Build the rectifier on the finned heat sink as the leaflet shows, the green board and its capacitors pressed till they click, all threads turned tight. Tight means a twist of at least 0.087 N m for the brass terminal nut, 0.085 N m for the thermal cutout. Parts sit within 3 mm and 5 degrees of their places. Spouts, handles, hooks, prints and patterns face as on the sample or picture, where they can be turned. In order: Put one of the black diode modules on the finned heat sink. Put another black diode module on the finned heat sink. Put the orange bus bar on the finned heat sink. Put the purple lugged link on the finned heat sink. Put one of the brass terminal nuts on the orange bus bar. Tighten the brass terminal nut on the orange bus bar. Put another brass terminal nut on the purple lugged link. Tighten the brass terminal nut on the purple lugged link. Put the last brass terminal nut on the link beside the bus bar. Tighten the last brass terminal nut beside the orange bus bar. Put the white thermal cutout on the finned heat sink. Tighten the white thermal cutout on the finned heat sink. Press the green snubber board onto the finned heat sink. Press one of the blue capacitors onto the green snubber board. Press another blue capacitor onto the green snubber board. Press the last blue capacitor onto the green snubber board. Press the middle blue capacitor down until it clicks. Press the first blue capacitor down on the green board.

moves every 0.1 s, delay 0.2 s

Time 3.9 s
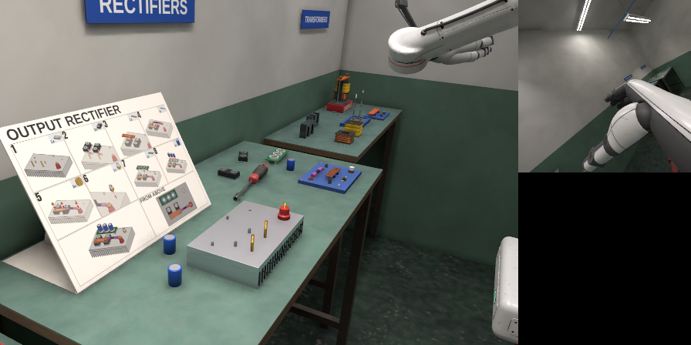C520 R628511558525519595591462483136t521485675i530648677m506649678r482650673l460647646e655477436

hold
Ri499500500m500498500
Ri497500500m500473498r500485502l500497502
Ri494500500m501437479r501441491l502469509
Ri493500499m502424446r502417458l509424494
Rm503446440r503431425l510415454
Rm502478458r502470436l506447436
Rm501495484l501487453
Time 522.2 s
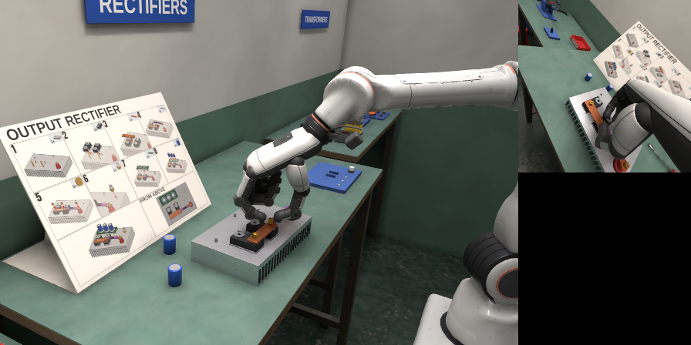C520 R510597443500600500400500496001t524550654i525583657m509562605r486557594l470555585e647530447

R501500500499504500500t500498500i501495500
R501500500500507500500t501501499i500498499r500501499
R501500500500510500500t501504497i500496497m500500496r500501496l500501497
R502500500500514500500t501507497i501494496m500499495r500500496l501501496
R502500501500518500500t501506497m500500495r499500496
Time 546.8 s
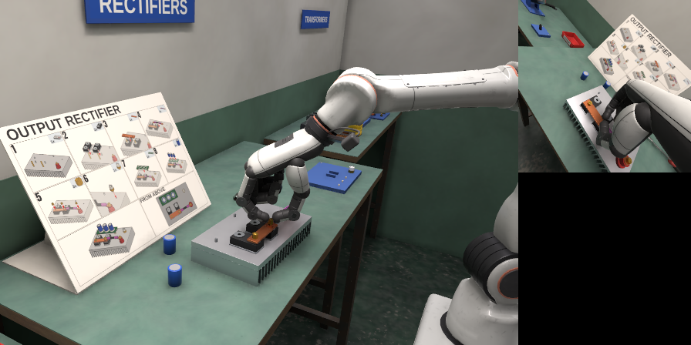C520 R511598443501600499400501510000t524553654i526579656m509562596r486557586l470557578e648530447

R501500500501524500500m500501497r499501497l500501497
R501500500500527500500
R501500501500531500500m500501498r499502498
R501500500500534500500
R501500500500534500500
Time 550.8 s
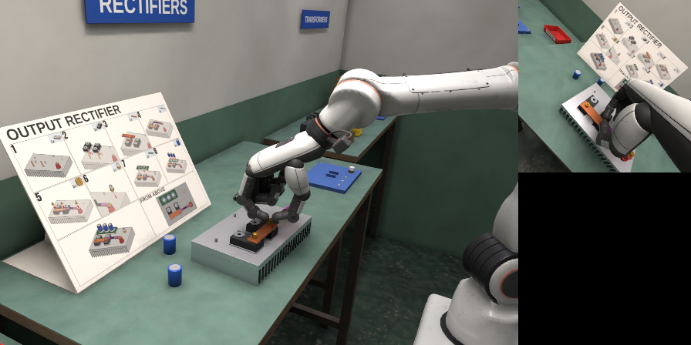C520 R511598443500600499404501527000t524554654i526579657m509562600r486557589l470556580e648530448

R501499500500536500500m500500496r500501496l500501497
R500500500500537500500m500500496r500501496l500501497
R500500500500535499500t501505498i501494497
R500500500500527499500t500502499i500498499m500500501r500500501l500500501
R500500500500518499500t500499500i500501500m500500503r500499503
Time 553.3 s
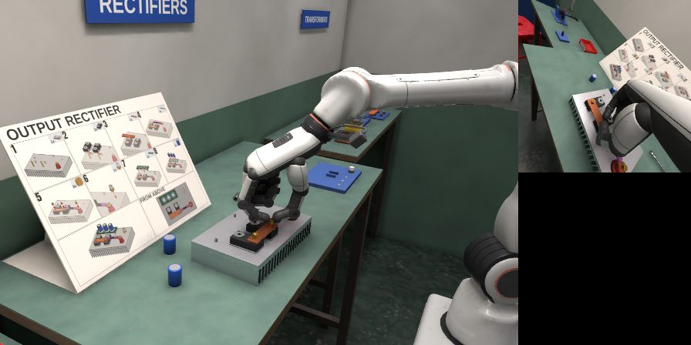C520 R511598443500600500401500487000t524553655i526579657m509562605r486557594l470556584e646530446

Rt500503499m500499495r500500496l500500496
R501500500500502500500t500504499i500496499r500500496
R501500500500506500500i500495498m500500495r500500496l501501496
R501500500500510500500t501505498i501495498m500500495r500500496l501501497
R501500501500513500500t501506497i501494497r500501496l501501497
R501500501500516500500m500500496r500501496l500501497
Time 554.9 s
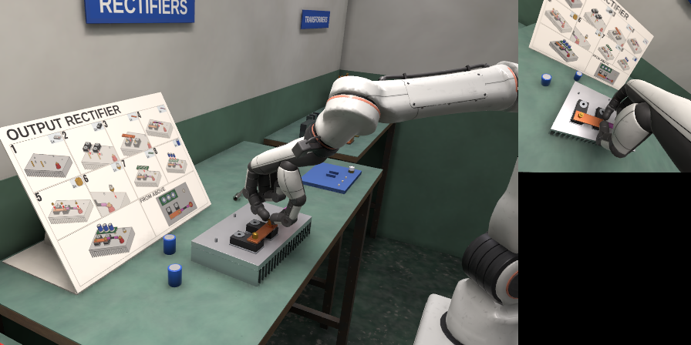C520 R511598443499600500431500573000t524553655i526579657m509563589r486559580l469559573e640529448

R500501500500515499500t500499500i500501500m500499501r500499500
R501500500500502499500i500502500
R501500500500490499500t501498500i500503500
R501500501500479499500t500497500i499503500
R501499501500472500500t500497500i499504500m500499505r500498503l500499502
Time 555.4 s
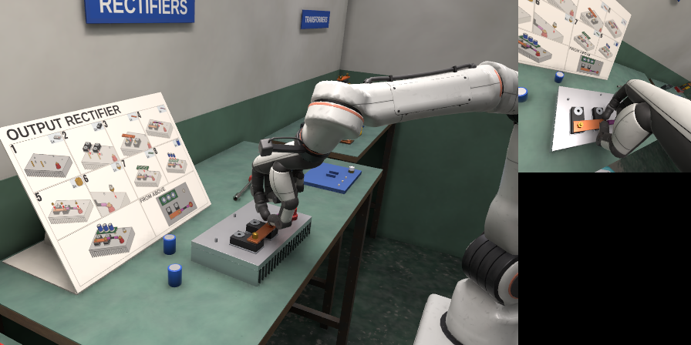C520 R511598443500600500453500588000t524553655i526580657m509563590r486560580l469559572e630529446

R502498501500467500500m500499508r500498509l501497508
R502499501499465500500m500498510l500499506
R501499501499467501500m499500508r500499504l501499503
R501498501499471501500m499501507r500500503l500500502
R501498500499475501500i500499500m500500503r500500503
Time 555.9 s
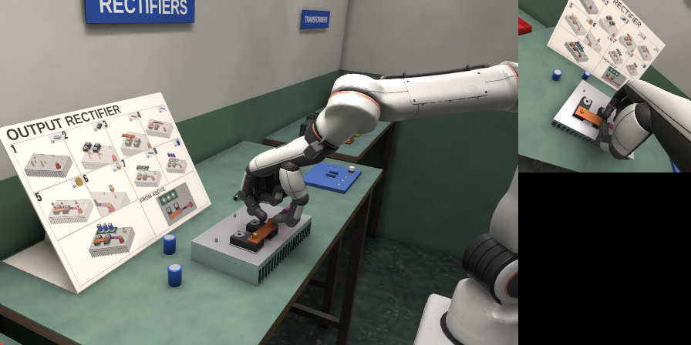C520 R511598443502600500413501550002t524549655i525585657m509561599r486557588l469557579e642529449

R500498501499478501500t501499500i500501500m500501503r500500503l500500504
R500499501499480501500r500500503
R501499501499481501500t500499500r500500503
R501499501500483501500l501499502
R500498501500485501500
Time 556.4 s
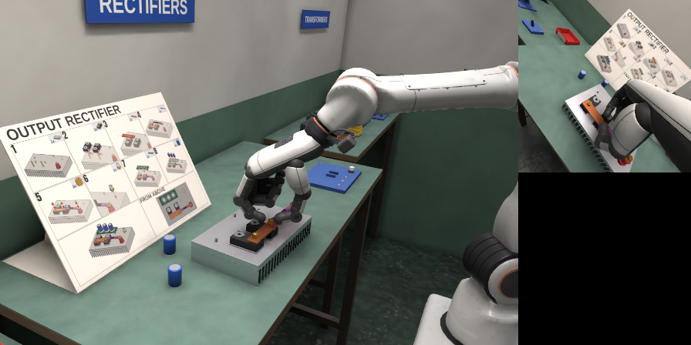C520 R511598443501600500400501509004t525548655i525586657m509562605r486557592l469556583e647530448

R500499500499489501500
R501499501499493500500
R501499501499497500500
hold
hold
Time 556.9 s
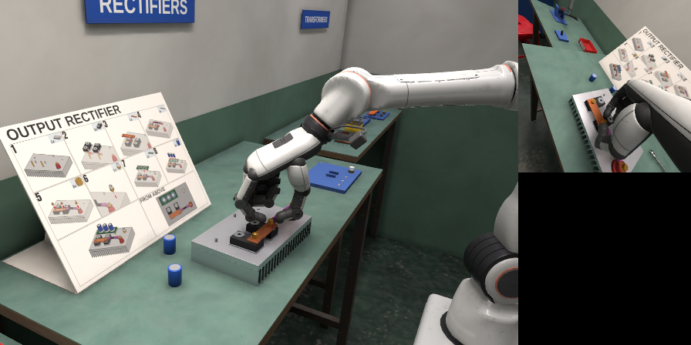C520 R511598443500600500401501487005t524548655i525586657m509562605r486557594l470555584e646530446

hold
R501500500500499500500t500505500i500494500
R501500500500498500500
R501500501500499500500i501494499
R500499501500502500500t500503500i501494499
R500499501500504500500t500503500i501494500
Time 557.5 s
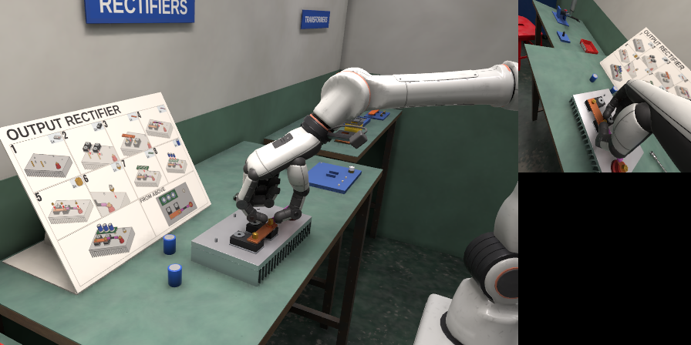C520 R511598443500600500401500485000t524552655i525582657m509562605r486557594l470555584e646530446

R501499500500506500500t500499500i500500499
R501500500500510500500t500501498i500498498r500500499l500500499
R501500501500513500500t501502497i501497497m500500497r500500496l501501497
R501499501500516500500t501503498i501496498m500499495l501501496
R501499501500518500500r500500496l501501496
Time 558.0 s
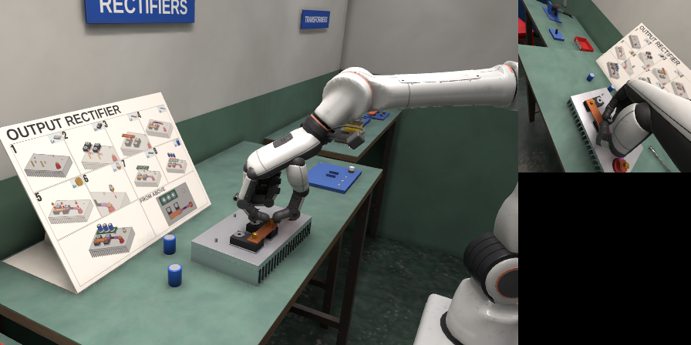C520 R511598443501600500400501495000t524553655i526579656m509562605r486557594l470555584e647530447

R501500500500520501500t500504499i500495498m500500495r500500496l500500497
R501500500501522500500m500500496r500500496l500501497
R501500500501524500500t501505498i501494497m500500496r500501496l500501497
R501500500500526500500t501506498i501493497m500500496r500501496l500501497
R501500500500531500500i501492496m500500496r500501496l500501497
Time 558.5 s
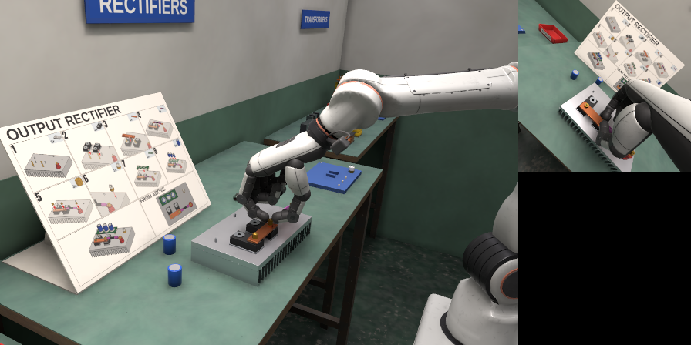C520 R511598443500600500405500530000t524553654i526579657m509562598r486557587l470557578e647530448

R500500500500535499500m500500496r499501497l500501497
R500500500500535499500t501507497m500501497r499501497
R500500499500531499500t501505498i501494497
R500501499500523499500t500502499i500498499m500500501r500500501l500500501
R500501499500516499500t500499500i500501500m500499502
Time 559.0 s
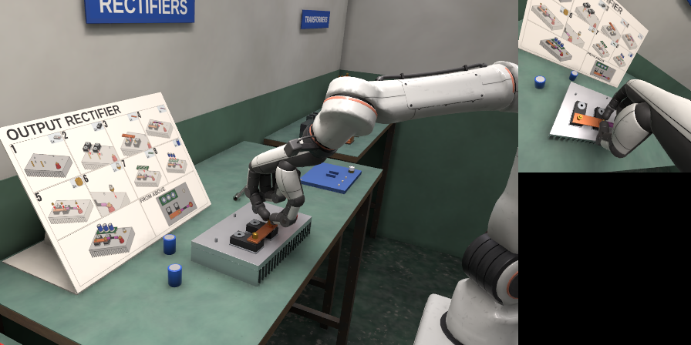C520 R511598443499600499438500578000t524553655i526579657m509562592r486558582l469559574e636529448

R500501500500503499500i500502500
R500500500500490499500t501497500i500502500
R501499501500479499500t500497500i499503500
R502499501500473499500t500497500i499504500m500500503r500499502l501499502
R502499501500467500500m500500507r501498504l501497504
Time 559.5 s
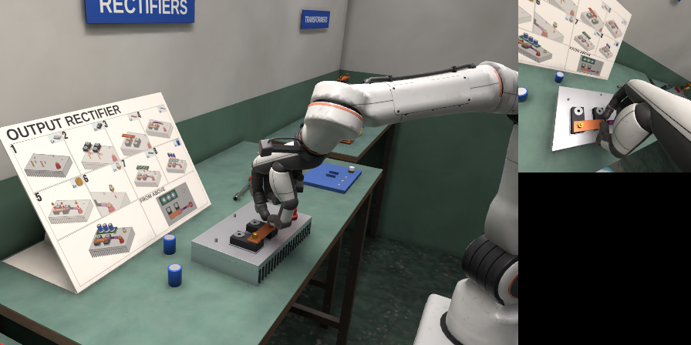C520 R510598443500600500452500588000t524552655i526580657m509562593r486558583l469559575e631529446

R501499501499464501500r500497505l500499503
R502499501499467501500m500500507r500498504l500499502
R502499501499471501500m500500503r500500503l501500502
R501499501499475501500m500500503r500500503l501500502
R500498501499478501500m500501503l500500502
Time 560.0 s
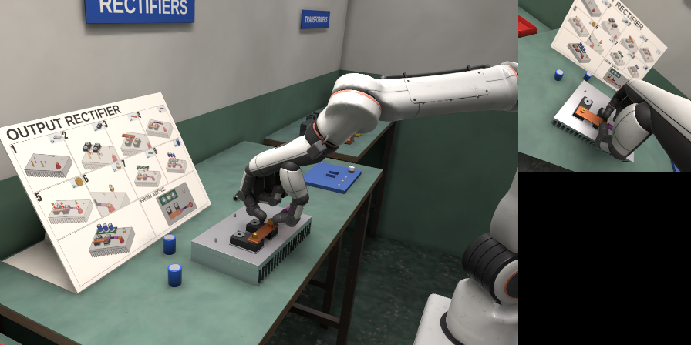C520 R511598443501600500412501547003t524549655i525585657m509561600r486555588l469557578e644529449

R500498501499479501500r500500502l500500502
R501499501499480501500r500501502l500500502
R501499500499483501500l500500502
R501499500499486501500t500503500i500496499r500501502l501499503
R500499501500489500500t500505500i501494499
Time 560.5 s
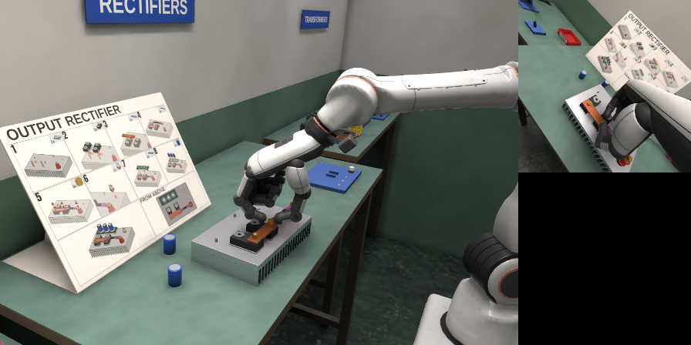C520 R511598443501600500400501507003t524549655i525585657m509562605r486556592l469556582e647530447

R500499501500493500500
R501499500499496500500t500504500i500495500
Rt500498500i500495500
Rt500499499i500499499
Rt501502498i501497497m499500498r499501498l500500498
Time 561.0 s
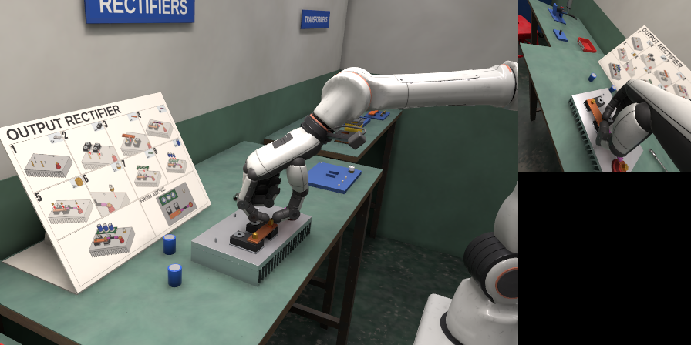C520 R511598443500600500401501488000t524553655i526580657m509562605r486557594l470555585e646530446

R501500501500501500500m500500496r500500496l500500497
R501500501500503500500t501504499i501496498m500500495r500500496l501500496
R501500501500506501500i500495498m500500495r500500496l501501496
R501500501500509501500i500496499m500500496r500500496l501501496
R501500501500513500500t500503499m500500496r500500496l500501497
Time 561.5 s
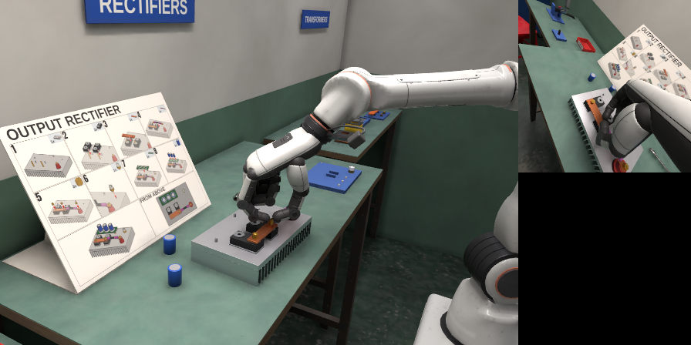C520 R511598443501600500400501491000t524553654i526579656m509562600r486557590l470556581e646530447

R501500500500516500500t500504498i501495498m500500496r500501496l500501497
R501500500500518500500m500500496r500501496l500501497
R501500500500520500500t501505498i501494497m500500496r500501496l500501497
R501500500500522500500t501506497m500501496r499501497l500501497
R501500500500524500500t501507497i501493496m500501497r499502498l500501498
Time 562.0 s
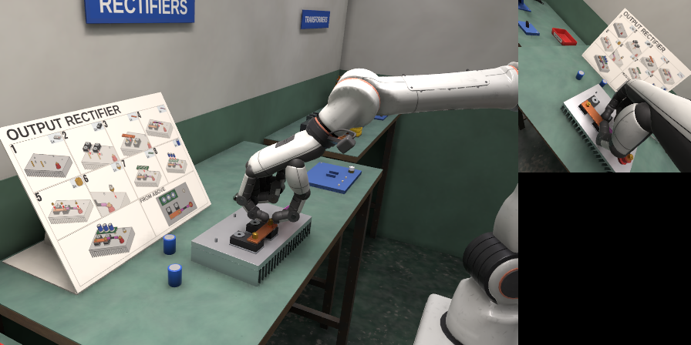C520 R511598443500600499402500519000t524553654i526579657m509562594r486557583l470558575e648530448

R501500500500526499500m500501498r499502498l500501498
R501500500500530499500
R501500500501534500500m500501499r500502499
R500500500501533500500
R500500500500530499500t501505497i501494497
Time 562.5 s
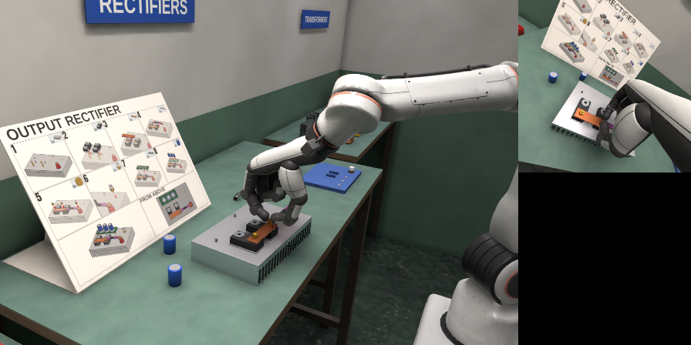C520 R511598443500600499424500565000t524553654i526579657m509564590r486560580l469559572e642529449

R500500500499524499500t500502499i500498499r500499500
R500500500500515499500t500499500i500501500m500499501
R501500500500502499500i500502500
R501500500500490499500t501498500i500503500
R501499501500479499500t500497500i499503500
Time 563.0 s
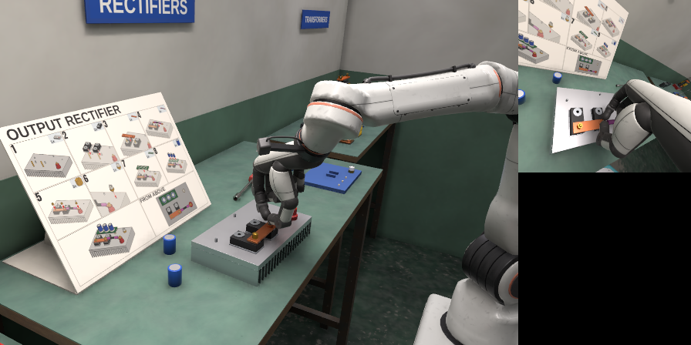C520 R511598443499600500458500591000t524553654i526579657m509564590r486560580l469559572e629529446

R501499501500473499500t500497500i499503500m500499507r500498506l501497503
R501499501500467500500m500498510r500499505l501497508
R501499501500464501500m500498510r500498510l500498506
R502499501499468501500m500498505l500499503
R502499501499471501500m499500503r500499506l501500502
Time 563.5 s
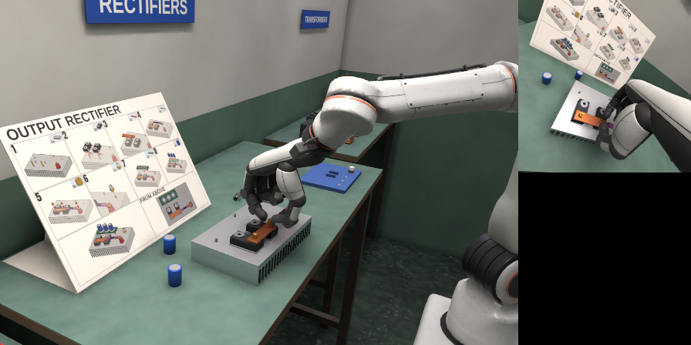C520 R511598443501600501422501562002t524550654i525584657m509561598r486558585l469556577e639529448

R501498501499475501500m499500503l501500502
R500498501499478501500t501499500i500502499r500500503l501500502
R500499500499479501500m500501503l500500502
R501499500499481501500t500499500i500501500l500500503
R501499501499483501500
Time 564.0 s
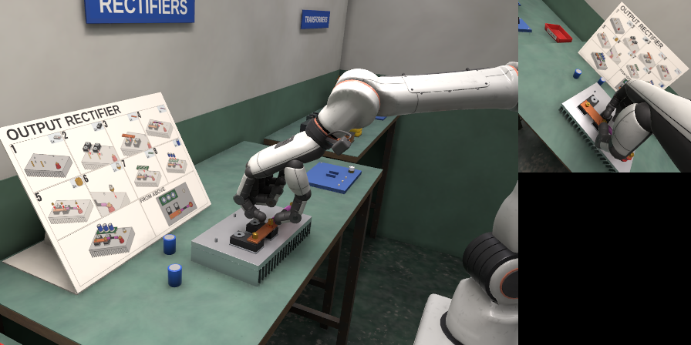C520 R511598443501600500402501518002t524549654i525585656m509560603r486557593l470556581e647530448

R501499501499485501500m500501501l501500502
R501499501500489500500
R501499501500493500500
hold
R500499500499499500500
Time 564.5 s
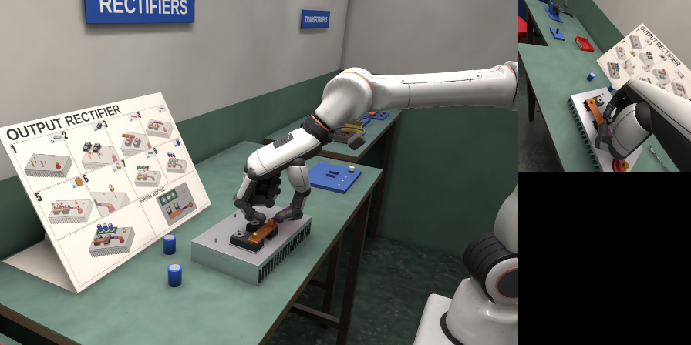C520 R511598443500600501400500491004t524548654i525586657m509561605r486557594l470556584e647530447

hold
hold
R501500501
hold
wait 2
R501499501500499500500t500505500i500495500
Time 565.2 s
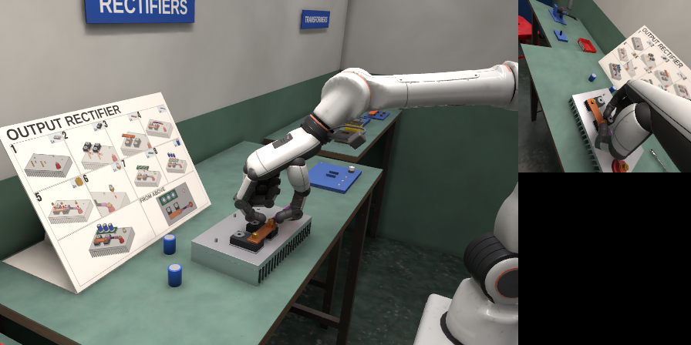C520 R511598443500600500401500489005t524548654i525586657m509562605r486557594l470556584e646530446

hold
Ri500494499
R501500500500501500500t500503500i501494499
R501500500500504500500i501495500
R501499500500506500500t500503500i500499500
R501499501500509500500t500500499i500499499
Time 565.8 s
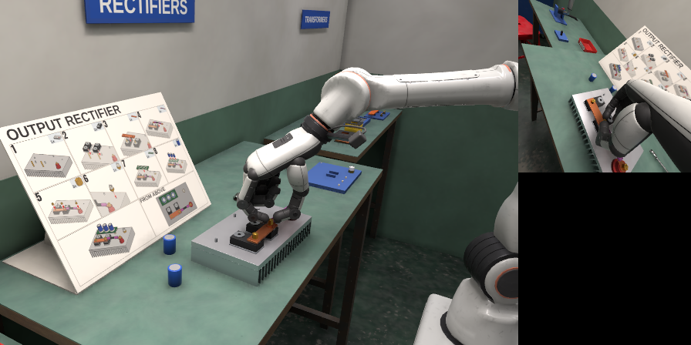C520 R511598443501600500401501488000t524553654i526580657m509562605r486557594l470556584e646530446

R501500501500513501500t501502498i501496497m500500498r500501497l500500499
R501500500500516501500m500500496r500500496l500500497
R501500500500519500500t501503499m500500495r500500496l500500496
R501500500500520500500i500495498m500500495r500500496l501501496
R501500500501521500500t501504499m500500495r500500496l501501496
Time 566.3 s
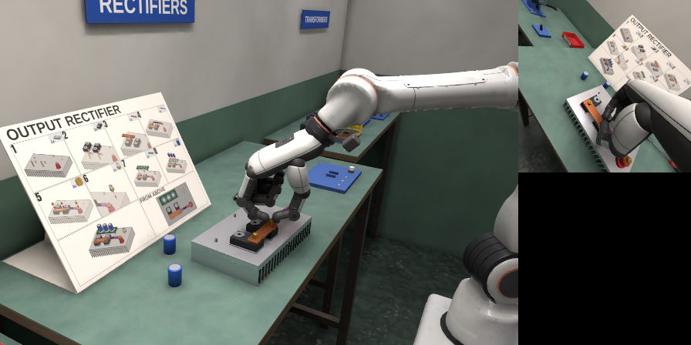C520 R511598443500600499400500509000t524554654i526580657m509562603r486557592l470556583e648530447

R501500500501524499500i501494497m500500496r500500496
R501500500500527499500t500505498i501493497m500500496r499501496l500501497
R500500500500532500500t501506497m500500496r499501496l500501497
R500500500500535500500i502492496m500500496l500501497
R500500500501535499500t501507497m500501496r500501497l500501497
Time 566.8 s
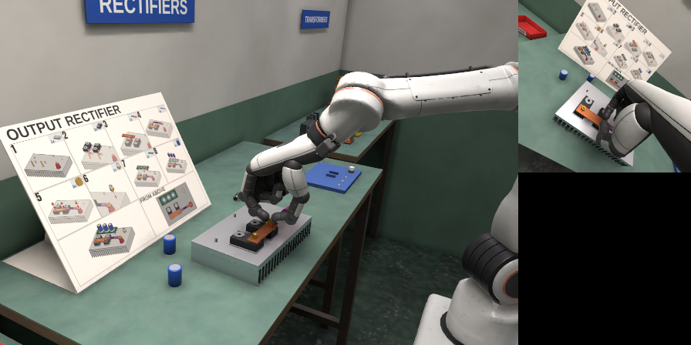C520 R511598443500600499413500550000t524554654i526579657m509562596r486557585l470557577e645530449

R500500500501531499500t501505498i501494497m500501498
R500500499500523499500t500502499i500498499m500500501r500500501l500500501
R500500499500515499500t500499500i499501500m500499503
R500500500500503499500i499502500
R500501500500491499500t500497500i499503500m500500501
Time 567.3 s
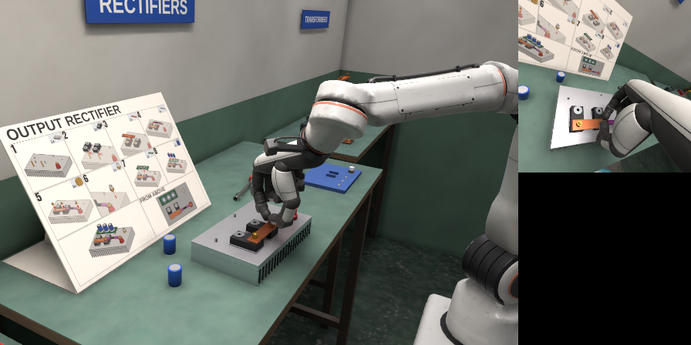C520 R511598443499600500455500589000t524554654i526579657m509563591r486558582l469558574e631529446

R501500501500480499500t500496500i499505500m500500503r500500502l501499502
R502499501500472499500t500497500i500503500m500501505r500498504l500499502
R502498501500467500500m500501506r500497504l500499502
R501499501500465501500m500501505r500498504l500499502
R501499501499467501500r500500503l501500502
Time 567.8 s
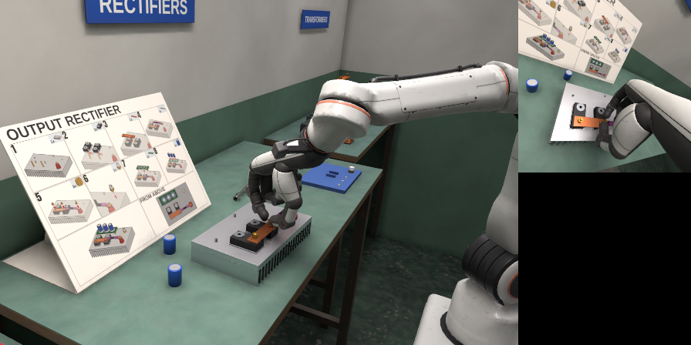C520 R511598443501600500437500578002t524550654i525584657m509562596r486557585l469557577e636529447

R501499501499471501500i500500499m500500503r500500503l501500502
R501498501500474501500m499500503r500500502l500500502
R501498501500477501500r500501502l500500502
R501499501499479501500m500500502r500501502l500500502
R501499501499480501500m500499502r500501502l500500502
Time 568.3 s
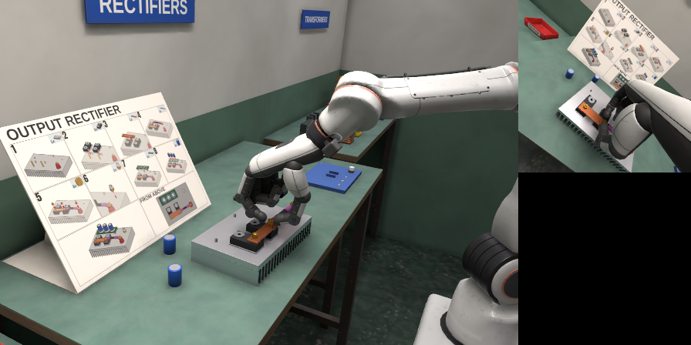C520 R511598443501600501405501531003t524549654i526584657m509562603r486555591l469557580e646530448

R501499501499483501500r500501502l500500502
R501499501499486500500t500503500i500497500m500500501l501499503
R500499501499489500500t500505500i500495500
R500499501499493500500
R501499501500496500500t500504500i500495500
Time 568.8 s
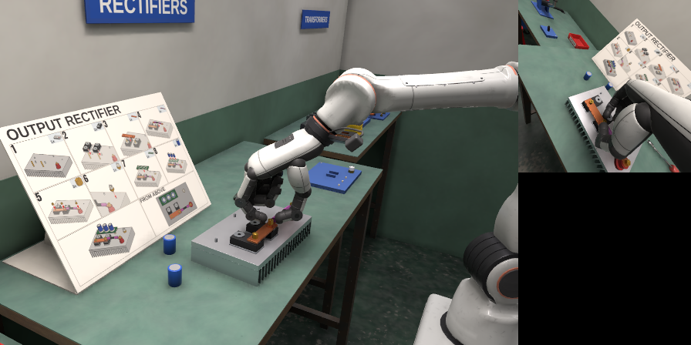C520 R511598443500600500400500497002t524550654i526584657m509562605r486557594l469556583e647530447

Rt500503500i501495500
Rt500499500i500499500
Rt501501498i501497498m500500499r500500498l500500499
Rt501502498m500500496r500500496l500500496
R501500500500503500500m500500495r500500496
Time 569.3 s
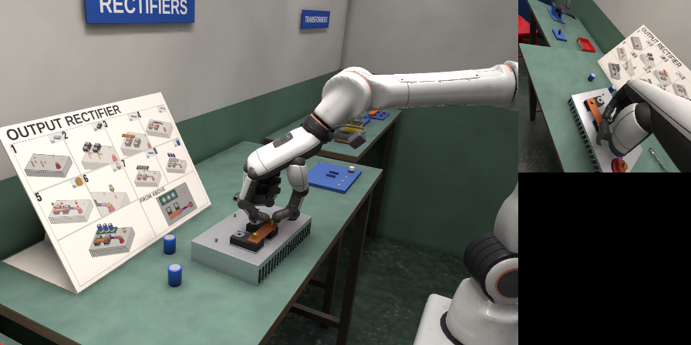C520 R511598443500600500401501490000t524554655i526580658m509562605r486557594l470556585e646530446

R501500500499506501500t500504499i500495498m500500495r500500496l501501496
R501500500500510501500t500504498m500500495r500501496l501501497
R501500500500513500500t501505498i501494497m500500496r500501496l501501497
R501500500500515500500t501506498m500500496r500501496l500501497
R501500500500518500500t501506497i501493496m500500496r499501496l500501497
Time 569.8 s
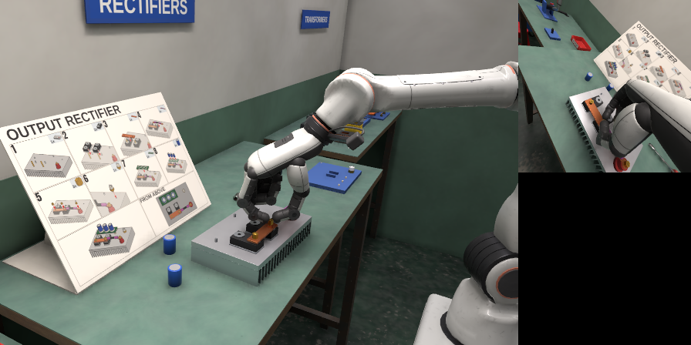C520 R511598443500600500400500499000t524554654i526579657m509562599r486557588l470557579e648530447

R501500500500520500500t501507497m500500496l500501497
R501500500500521500500i501492496m500501496r499501497l500501497
R501500500500524499500
R501500500500527499500t502507497m500502498r500502498l500501498
R500500500501531500500
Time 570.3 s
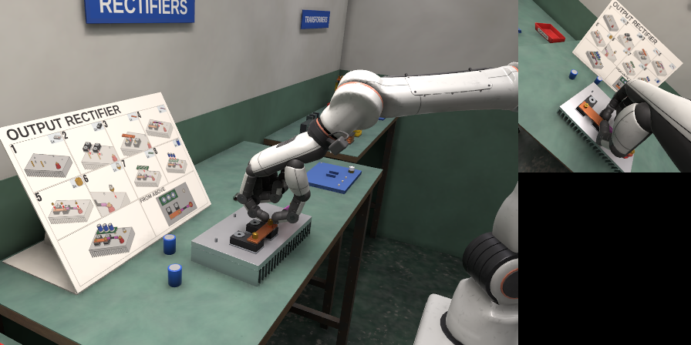C520 R511598443500600499405500533000t524554654i526579657m509562592r486558582l469558574e647530448

R500500500501534500500
R500500500500534499500m500500499r500502498
R500501500500530499500t501505497i501494497r500501499
R500501500500523499500t500502499i500498499
R500500500500515499500t500499500i500501500m500500501r500499501
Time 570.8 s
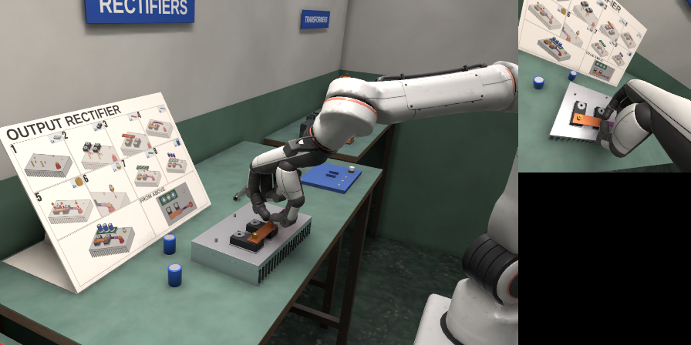C520 R511598443499600499439500579000t524554655i526579657m509564590r486560580l469559573e636529448

R500500500500503499500i500502500
R500500500501491499500t501498500i500503500
R501500501501480499500t500497500i499503500
R501499501500472499500t500497500i499504500m500499502r500499502l500499502
R501498501499467500500i500502500m500499507r500498506
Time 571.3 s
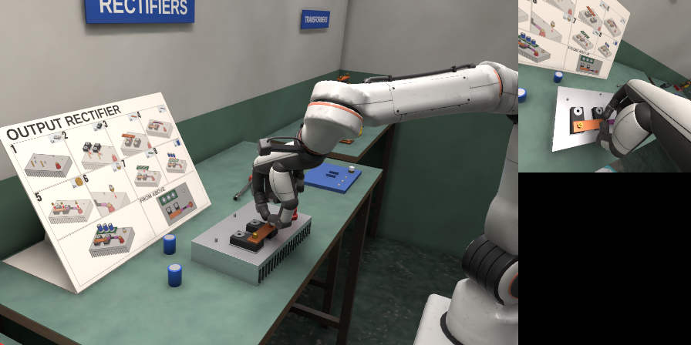C520 R511598443500600500454500589000t524553654i526581657m509564590r486560580l469559572e630529446

R501499501499465501500m500500508l501497507
R502499501500467501500m500500509l501499504
R502499501500471501500m499501505r500497505l502497505
R501498501499474501500m499500503r500498505l501498504
R500498501499477501500t500498500i499501499m500500503l501498504
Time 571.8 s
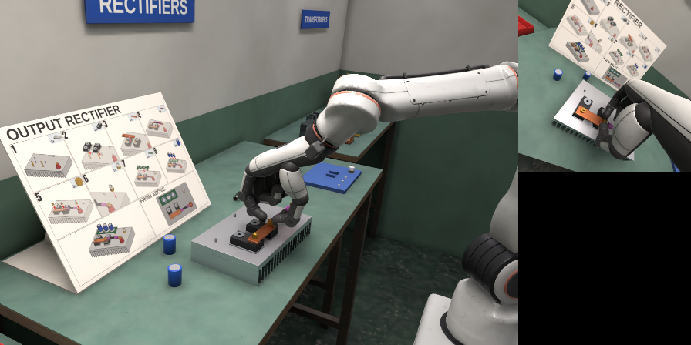C520 R511598443502600501413501549003t524550654i526584657m509563599r486558586l469557578e644529449

R500498501499479501500r500501502
R501499501499480501500i500501500r500501502l500501502
R501499501499483501500m500499502
R501499501499486501500r499501502
R501499500499489501500l500500501
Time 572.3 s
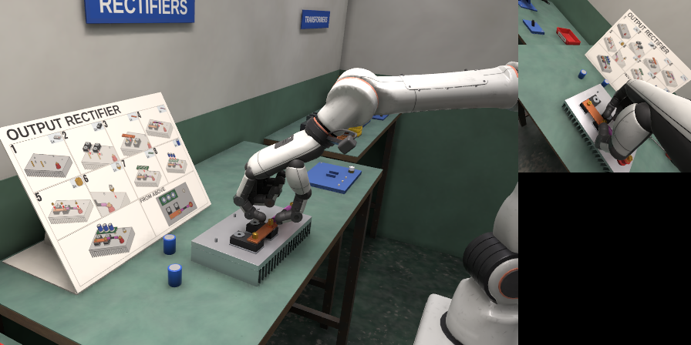C520 R511598443501600501400501508005t524548654i525586657m509563603r486556592l470554583e647530447

R500499501499493500500r500500501
R500499501500497500500
R501500501500499500500
hold
hold
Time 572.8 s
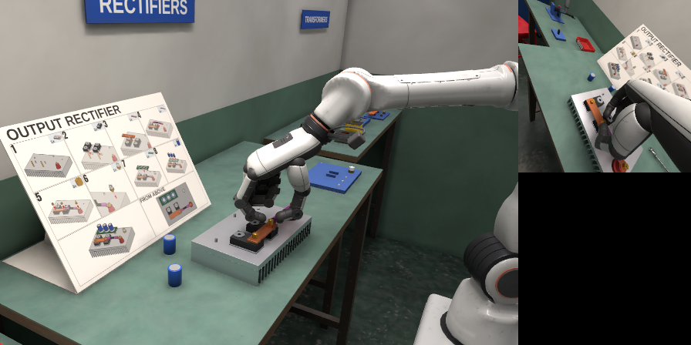C520 R511598444500600500400500490005t524548654i525586657m509562605r486557594l470555585e646530446

R500499500
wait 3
R501499500500499500500t500505500i500495500
hold
R500499500i500494500
R500500500500501500500t501503500i501494499
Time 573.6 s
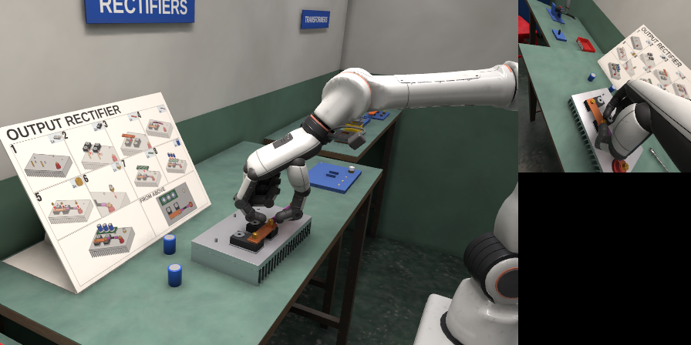C520 R511598443500600500401500490003t524549654i525585657m509562605r486557594l470555585e646530446

R500500500500504500500i501494499
R501499501500506500500t500499500i500498500
R501499501500509500500t500501498i500498498r500500499l501500499
R501500500500512500500t501503498i501496497m500500496r500500496l501501497
R501500500500516501500m500499495r500500496l501501496
